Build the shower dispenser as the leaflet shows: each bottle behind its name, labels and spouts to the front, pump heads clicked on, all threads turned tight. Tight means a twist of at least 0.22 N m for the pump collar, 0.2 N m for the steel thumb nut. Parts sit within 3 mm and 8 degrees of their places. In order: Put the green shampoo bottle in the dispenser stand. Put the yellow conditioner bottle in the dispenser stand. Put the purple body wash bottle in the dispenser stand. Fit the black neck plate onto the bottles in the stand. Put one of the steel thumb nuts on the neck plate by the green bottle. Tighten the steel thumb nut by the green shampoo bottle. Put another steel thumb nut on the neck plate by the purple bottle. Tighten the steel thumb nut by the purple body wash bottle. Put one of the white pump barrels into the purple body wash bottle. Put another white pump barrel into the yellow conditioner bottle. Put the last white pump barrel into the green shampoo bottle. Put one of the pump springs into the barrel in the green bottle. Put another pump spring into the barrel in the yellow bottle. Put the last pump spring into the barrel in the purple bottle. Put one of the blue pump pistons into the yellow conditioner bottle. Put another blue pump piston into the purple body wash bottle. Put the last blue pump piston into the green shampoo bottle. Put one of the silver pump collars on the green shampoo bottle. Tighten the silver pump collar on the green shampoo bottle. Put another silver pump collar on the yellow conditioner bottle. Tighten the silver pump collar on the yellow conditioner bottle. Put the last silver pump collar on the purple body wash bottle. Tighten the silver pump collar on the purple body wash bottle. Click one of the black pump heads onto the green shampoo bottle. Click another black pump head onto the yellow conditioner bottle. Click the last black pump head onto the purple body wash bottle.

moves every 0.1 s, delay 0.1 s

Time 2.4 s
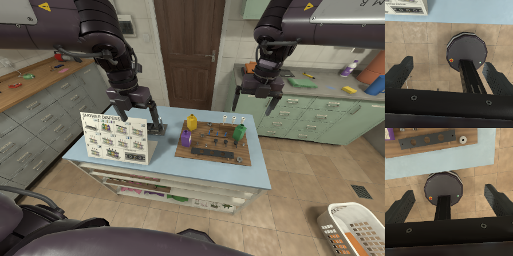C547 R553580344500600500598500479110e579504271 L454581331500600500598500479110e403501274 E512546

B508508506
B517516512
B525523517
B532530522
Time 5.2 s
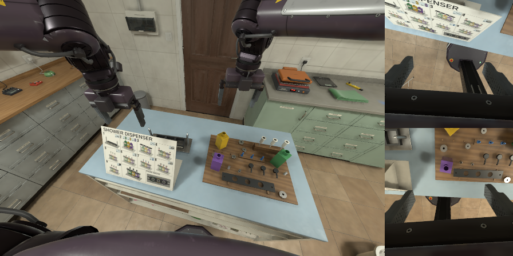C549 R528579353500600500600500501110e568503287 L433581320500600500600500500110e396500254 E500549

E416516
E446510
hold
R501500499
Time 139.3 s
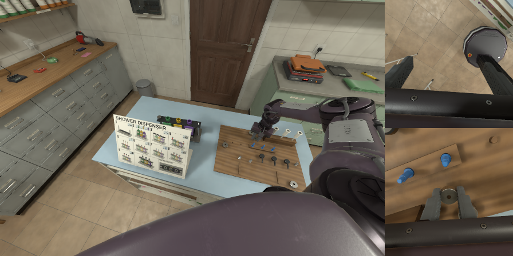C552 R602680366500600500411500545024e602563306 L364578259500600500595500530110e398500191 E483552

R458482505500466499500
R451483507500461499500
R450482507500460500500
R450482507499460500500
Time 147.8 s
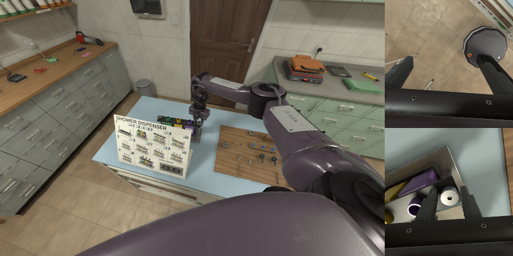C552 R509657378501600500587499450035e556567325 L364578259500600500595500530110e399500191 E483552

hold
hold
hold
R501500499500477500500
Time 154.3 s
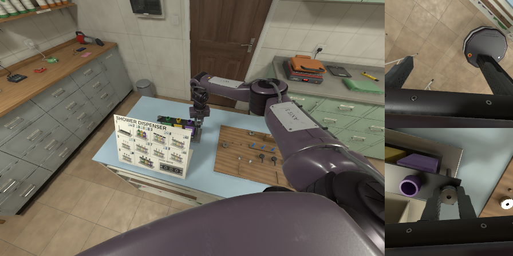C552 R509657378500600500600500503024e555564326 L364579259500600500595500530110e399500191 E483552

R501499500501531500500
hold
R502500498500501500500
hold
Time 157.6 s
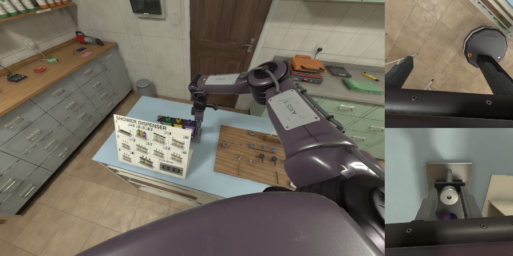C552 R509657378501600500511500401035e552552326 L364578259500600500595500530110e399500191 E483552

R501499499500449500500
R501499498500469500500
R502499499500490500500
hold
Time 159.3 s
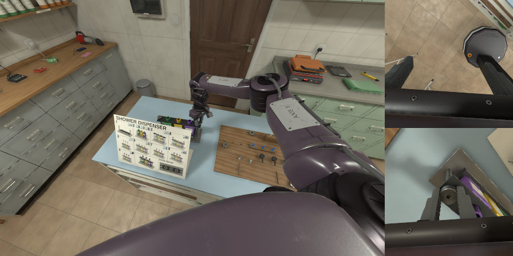C552 R509657378500600500415500447024e555560326 L364578259500600500595500530110e399500191 E483552

R501500499501554500500
R501500499500554500500e496503499
R501500499500554500500e495497499
R501500499500555500500
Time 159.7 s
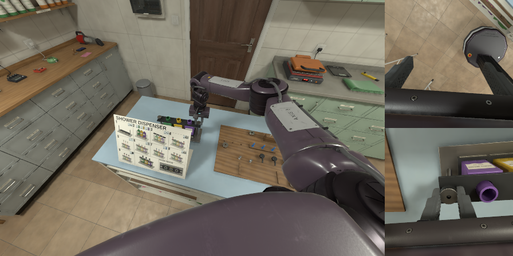C552 R509657378500600500404500527024e555563326 L364578259500600500595500530110e399500191 E483552

R501500499501555500500e497502500
R501500499501554500500e496499501
R501500499500554500500
R501500499500555500500e496501499
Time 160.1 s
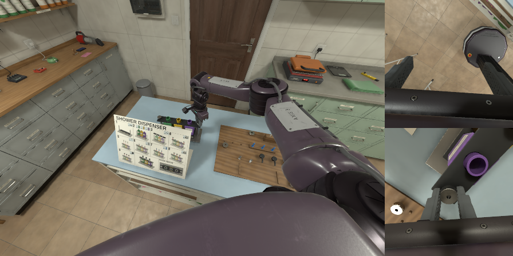C552 R509657378500600500456500590024e555563326 L364579259500600500595500530110e399500191 E483552

R501500499501555500500
R501500499501554500500e496500501
R501500499500554500500e495498500
R501500500501555500500
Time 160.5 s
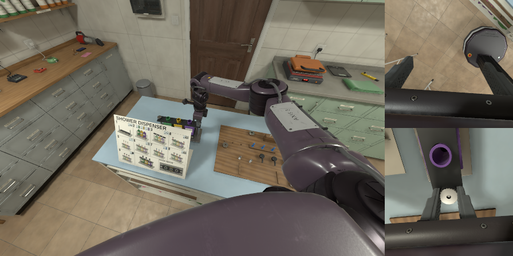C552 R509657378501600500537500593024e555564326 L364579259500600500595500530110e399500191 E483552

R501500500501555500500e496502500
R501500500501554500500e496499500
R501500500501554500500e497500500
R501500500501555500511
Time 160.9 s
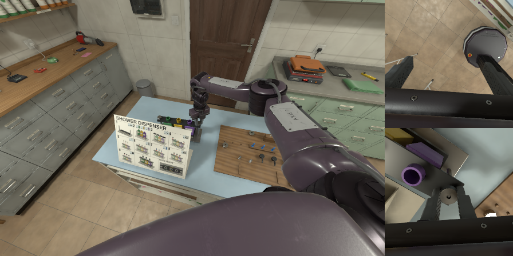C552 R509657378500600500594500535024e555564326 L364579259500600500595500530110e399500191 E483552

R501500500501555500500
R501500500501551500500
R501500499500531500500
R502500498500510500500
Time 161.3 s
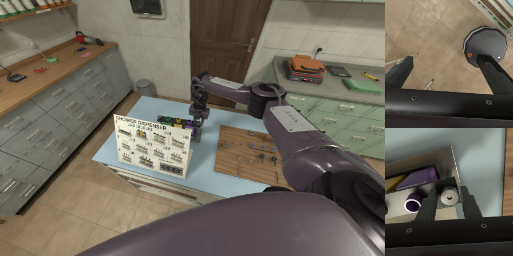C552 R509657378500600500591500460035e556567325 L364578259500600500595500530110e399500191 E483552

hold
hold
R501499499
hold
hold
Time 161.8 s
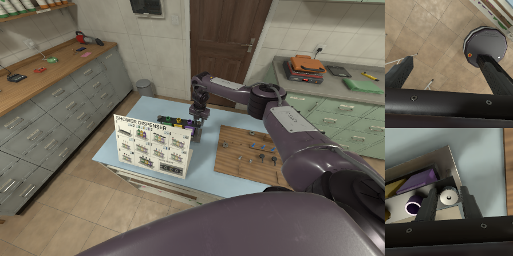C552 R509657378501600500590499457035e556567325 L364578259500600500595500530110e399500191 E483552

hold
R501499498500477500500e496494501
R502499498500454500500
R502499499500446500500
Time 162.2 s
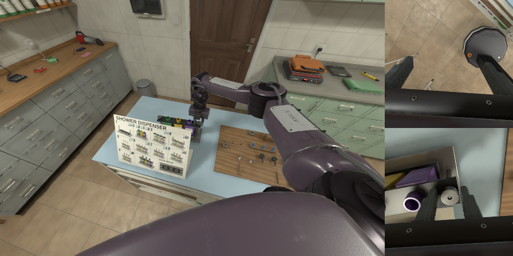C552 R509657378501600500598499480035e556566325 L364578259500600500595500530110e399500191 E483552

R502499499500446500500
R501500498500446500500e495490501
R501500499500446500500
R501499499499445500500
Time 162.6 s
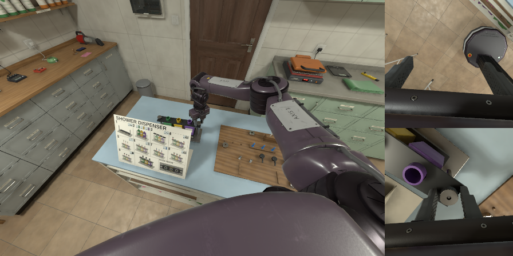C552 R509657378500600501574499567035e555561326 L364578259500600500595500530110e399500191 E483552

R501499498499445500500
R502499499500446500500e493489501
R502499498500446500500
R502499499500446500500
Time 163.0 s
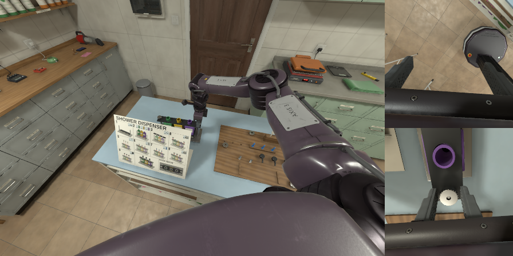C552 R509657378501600500510500599035e554557326 L364578259500600500595500530110e399500191 E483552

R501499499500446500500
R501499499500446500500
R502499499500445500500e496499499
R502500498500445500500
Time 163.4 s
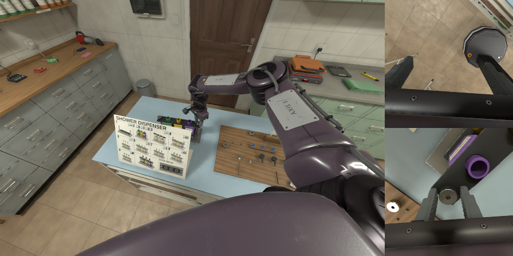C552 R509657378501600500433500574035e552553326 L364578259500600500595500530110e399500191 E483552

R502500499500446501500e499503500
R501499499500446501500e499504500
R502500499500446500500e496502501
R502499499500445500500e496501501
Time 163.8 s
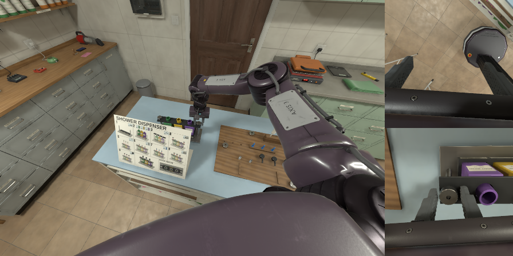C552 R509658378500600500400500500035e552553326 L364579259500600500595500530110e399500191 E483552

R501499499500445500500e496502500
R501499499500446500500e496503500
R502499499500446500500e496501499
R502499499500446500500e496501500
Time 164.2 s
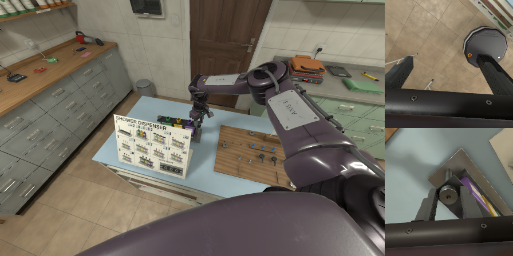C552 R509657378500600500433500426035e552553326 L364579259500600500595500530110e399500191 E483552

R501500498500446500500e496501501
R501499499500445500500e496502500
R501499499500445500465
R502499499500446500500
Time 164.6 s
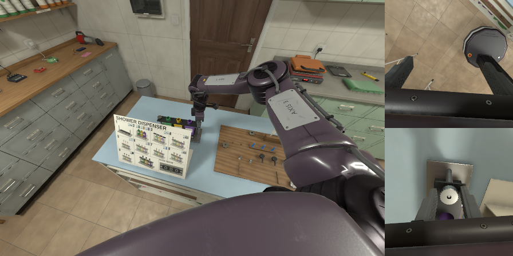C552 R509657378500600500511500401035e552552326 L364578259500600500595500530110e399500191 E483552

R501499499500449500500
R501499499500469500500
R502500499500490500500
hold
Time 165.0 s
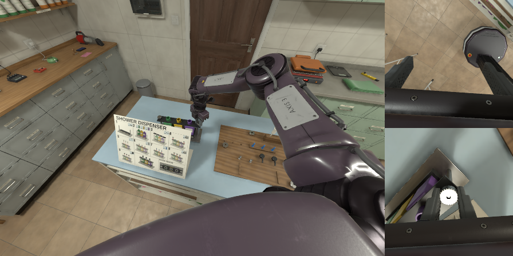C552 R509657378501600500564500423024e550548326 L364578259500600500595500530110e399500191 E483552

hold
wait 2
R501500500500523500500
R501500500500547500500
R502500500500555501500
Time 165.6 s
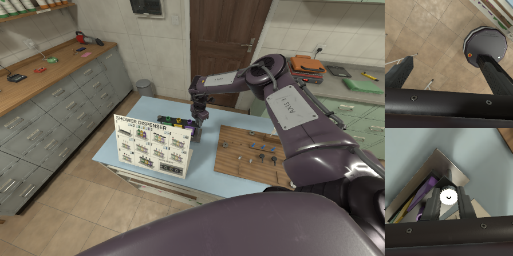C552 R509657378501600500554500416024e550549327 L364578259500600500595500530110e399500192 E483552

R502500500501555501500
R502500499501555500500
R502500499501556500500
R501500499501555500500
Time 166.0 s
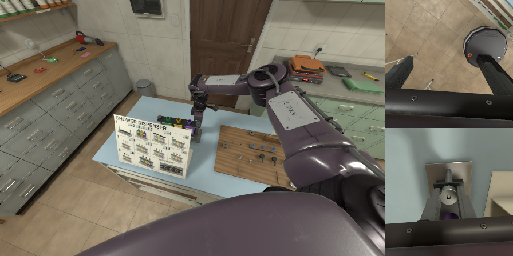C552 R509657378500600500463500407024e554556326 L364578259500600500595500530110e399500191 E483552

R501500499501554500500
R501500499501555500500
R501500499501554500500
R501500499501554500500
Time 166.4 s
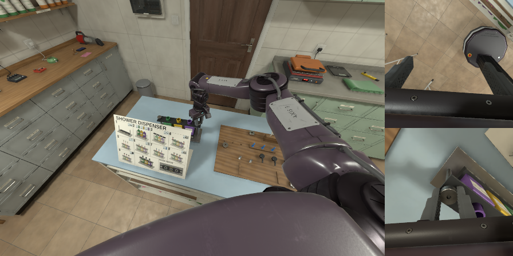C552 R509657378500600500406500466024e555561326 L364578259500600500595500530110e399500191 E483552

R501500499501555500500
R501500499500555500500e496504498
R501500499500554500500e495499499
R501500499501554500500
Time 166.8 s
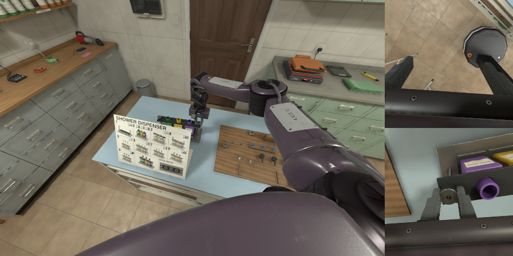C552 R509657378501600500407501537024e555564326 L364578259500600500595500530110e399500191 E483552

R501500499501555500500e497501500
R501500499500555501500e496497501
R501500499501554501500
R501500499501554500500e497502500
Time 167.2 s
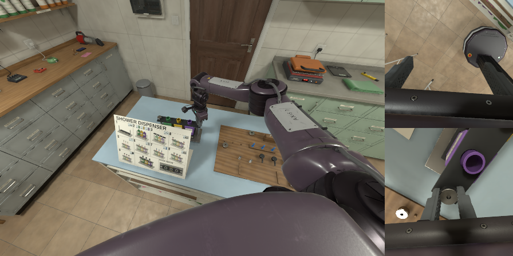C552 R509657378501600500476500597024e555564326 L364579259500600500595500530110e399500191 E483552

R501500499500554500500e496498499
R501500499500555500500
R501500500501555500500e496501500
R501500500501554500500
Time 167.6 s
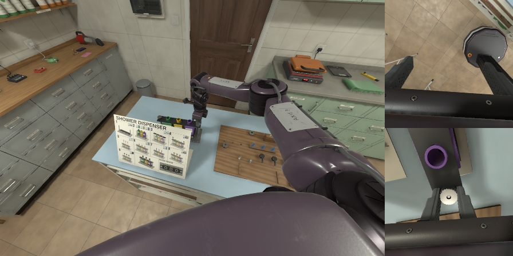C552 R509657378501600500547500589024e555564326 L364578259500600500595500530110e399500191 E483552

R501500500501554500500e496501500
R501500500501555500500e497499500
R501500500501555500511e497501500
R501500500501555500500
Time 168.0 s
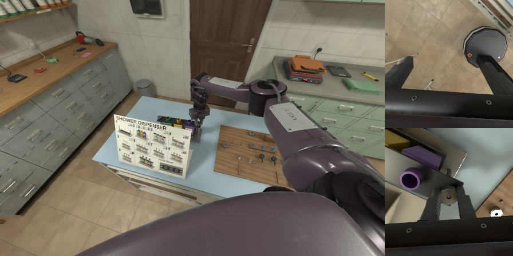C552 R509657378500600500599500514024e555564326 L364578259500600500595500530110e399500192 E483552

R501500500501550500500
R501500500501531500500
R501500499500511500500
R502499498
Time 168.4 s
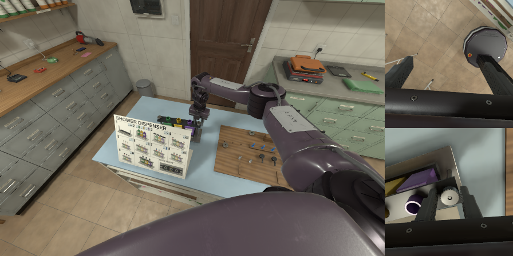C552 R509658378500600500590500457035e555567325 L364579259500600500595500530110e399500191 E483552

hold
hold
hold
R501500499500478500500
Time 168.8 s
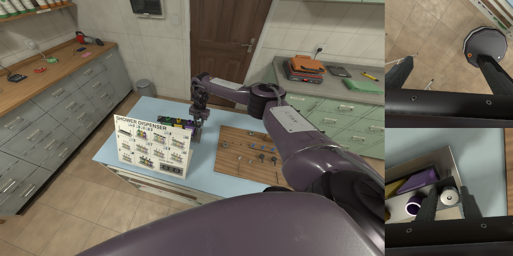C552 R509658378500600500590500456035e555567325 L364579259500600500595500530110e399500191 E483552

R501499499500455500500e494491502
R501499498500448500500
R502499498500448500500
R502499499500448500500
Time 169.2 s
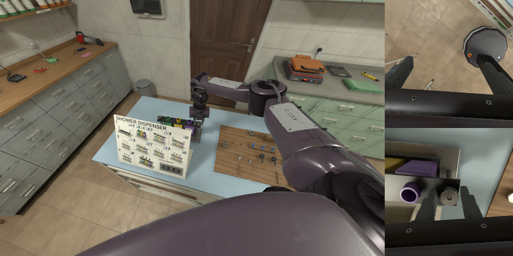C552 R509658378501600500598499519035e555563326 L364579259500600500595500530110e399500191 E483552

R502500499500448500500e494491501
R501500499500448500500
R502499499500448500500
R502499499500447500500e492489502
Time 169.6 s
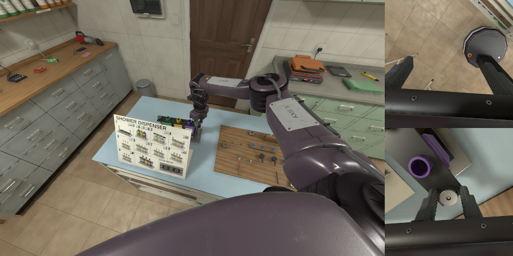C552 R509658378500600500555500584035e554559326 L364578259500600500595500530110e399500191 E483552

R501499499500448500500
R501499499500448500500
R501499499500448500500
R502499499500448500500
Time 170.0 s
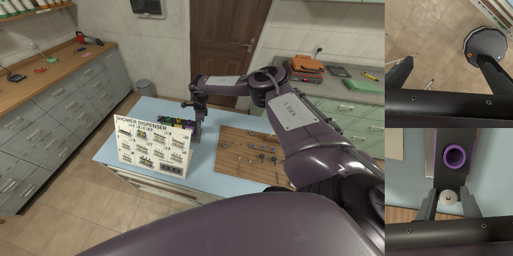C552 R509658378500600500488500599035e553555326 L364579259500600500595500530110e399500191 E483552

R502499499500448500500e496500501
R502500498500448500500e498504500
R502500499500448500500e497504500
R501499499500448500500e496502501
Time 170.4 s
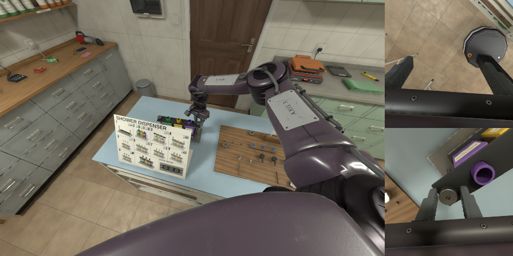C552 R509658378501600500420500560035e552553326 L364578259500600500595500530110e399500191 E483552

R501499498500448500500e497501501
R501499499500448500500e496501500
R502499499500448500500e498504500
R502499499500448500500
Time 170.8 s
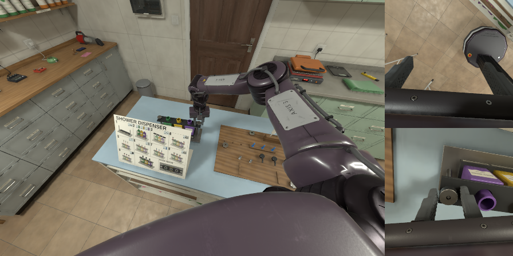C552 R509658378501600500401501484035e552553326 L364578259500600500595500530110e399500191 E483552

R502500499500447500500e496500500
R501499499500447500500e497503500
R501500499499448500500e497503500
R502500499499448500500e496501500 Le500499503
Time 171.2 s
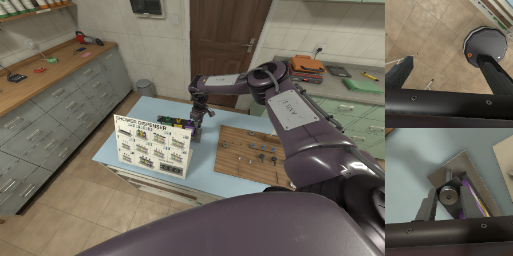C552 R509658378501600501443501418035e552553326 L364579259500600500595500530110e399500191 E483552

R502499499500448500465e497501501
R502499499500448500500e497503501
R502501498500451500500
R501499499500470500500
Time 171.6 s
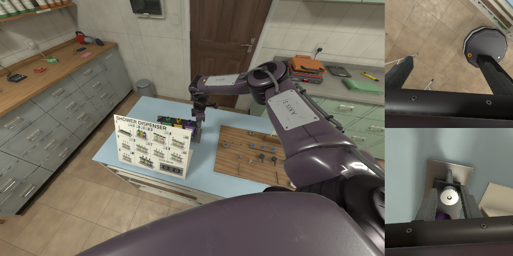C552 R509658378501600500519500402035e552553326 L364578259500600500595500530110e399500191 E483552

R501499499500490500500
hold
hold
hold
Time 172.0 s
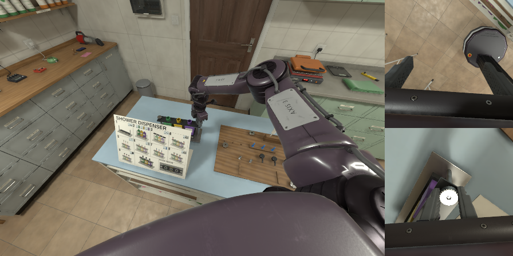C552 R509658378501600500545500411026e551552326 L364578259500600500595500530110e399500191 E483552

hold
R501499499500520500500
R501499499500540500500
R501499499500546501500
R501499499500547501500
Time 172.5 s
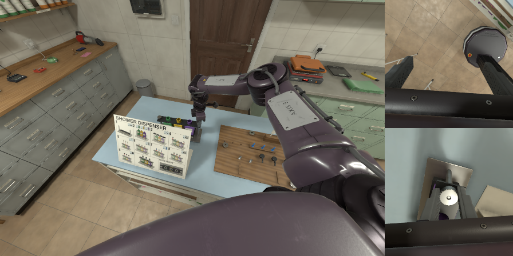C552 R509658378501600500508500400026e552554326 L364578259500600500595500530110e399500191 E483552

R501499499500547500500
R501499499500546500500
R501499499501546500500
R501499499501546500500
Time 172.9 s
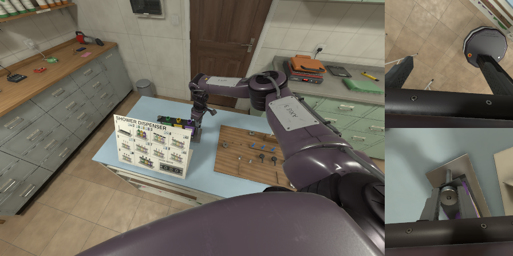C552 R509658378500600500440500420026e554558326 L364578259500600500595500530110e399500191 E483552

R501499499501547500500
R501499499501546500500
R501500500500542500500
R501500500500538500500
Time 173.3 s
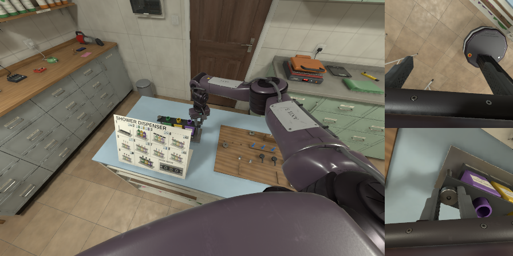C552 R509658378501600500401501485025e555564326 L364578259500600500595500530110e399500191 E483552

R501500500501537500500e496502500
R501500500501537500500
R501500500501536500500e497499500
R501500500500536500500
